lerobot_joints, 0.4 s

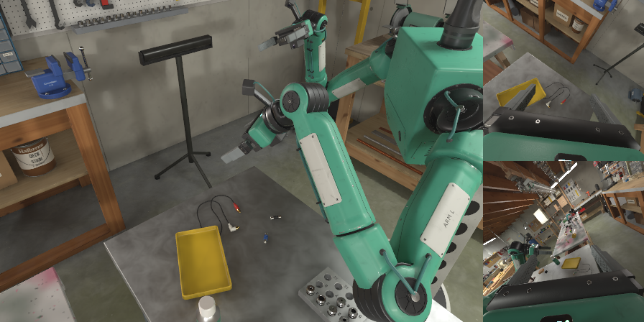R joints 38 28 -5 137 -112 70 32, 508 -125 408, 58 81 -7, 71 -55 -43, 110. L joints 51 53 -24 126 -114 89 34, 572 263 303, 64 -31 -70, -33 -94 11, 110. Torso joints 657. Camera 488 916 750, 10 -79 -61, -99 -11 -1
{"right_j1.pos": 38.2, "right_j2.pos": 27.9, "right_j3.pos": -5.2, "right_j4.pos": 136.6, "right_j5.pos": -111.9, "right_j6.pos": 69.6, "right_j7.pos": 31.7, "right_grip.pos": 100, "left_j1.pos": 51.2, "left_j2.pos": 53.3, "left_j3.pos": -24.0, "left_j4.pos": 126.3, "left_j5.pos": -113.8, "left_j6.pos": 88.8, "left_j7.pos": 34.5, "left_grip.pos": 100, "t1.pos": 656.9}

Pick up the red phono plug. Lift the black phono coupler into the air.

{"right_j1.pos": 38.2, "right_j2.pos": 27.9, "right_j3.pos": -5.2, "right_j4.pos": 136.6, "right_j5.pos": -111.9, "right_j6.pos": 69.6, "right_j7.pos": 31.7, "right_grip.pos": 100, "left_j1.pos": 58.6, "left_j2.pos": 52.9, "left_j3.pos": -46.6, "left_j4.pos": 131.3, "left_j5.pos": -124.6, "left_j6.pos": 91.4, "left_j7.pos": 56.7, "left_grip.pos": 100, "t1.pos": 656.8}
